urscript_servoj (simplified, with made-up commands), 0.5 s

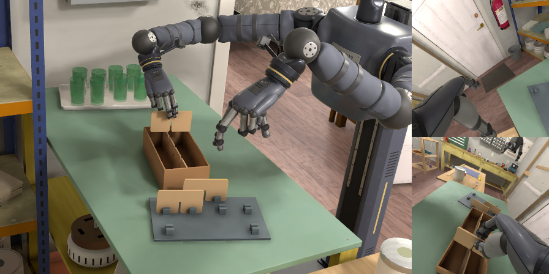R joints 77 41 -71 69 117 -78 -47, 580 -179 948, -22 14 -97, 25 96 8, 0, tips 15 39 124, 23 54 125, 6 53 125, -10 42 56, -22 42 51. L joints 96 37 -58 56 64 -86 13, 707 344 1155, 0 0 -100, -100 0 0, 96, tips 15 12 123, 23 -106 124, 6 -106 125, -10 -40 67, -22 -39 60. Torso joints 652. Base. Camera 1432 1296 1771, -49 -74 -46, -85 51 9
right: servoj([1.3357, 0.7172, -1.2365, 1.2121, 2.0426, -1.3669, -0.8247])
right: rq_move(255)
right: set_thumb([0.015, 0.039, 0.124])
right: set_index([0.023, 0.054, 0.125])
right: set_middle([0.006, 0.053, 0.125])
right: set_ring([-0.010, 0.042, 0.056])
right: set_little([-0.022, 0.042, 0.051])
left: servoj([1.6780, 0.6499, -1.0168, 0.9793, 1.1092, -1.5003, 0.2281])
left: rq_move(0)
left: set_thumb([0.015, 0.012, 0.123])
left: set_index([0.023, -0.106, 0.124])
left: set_middle([0.006, -0.106, 0.125])
left: set_ring([-0.010, -0.040, 0.067])
left: set_little([-0.022, -0.039, 0.060])
set_torso([0.652])
set_base([0.000, 0.000, 0.0000])

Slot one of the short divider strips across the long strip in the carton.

right: servoj([1.3023, 0.6898, -1.2142, 1.1497, 2.0747, -1.4033, -0.9413])
right: set_thumb([0.015, 0.054, 0.118])
right: set_index([0.022, 0.047, 0.123])
right: set_middle([0.005, 0.045, 0.121])
right: set_ring([-0.010, 0.043, 0.056])
right: set_little([-0.021, 0.041, 0.052])
left: set_ring([-0.010, -0.040, 0.066])
left: set_little([-0.022, -0.039, 0.059])
set_base([0.000, 0.000, -0.0001])
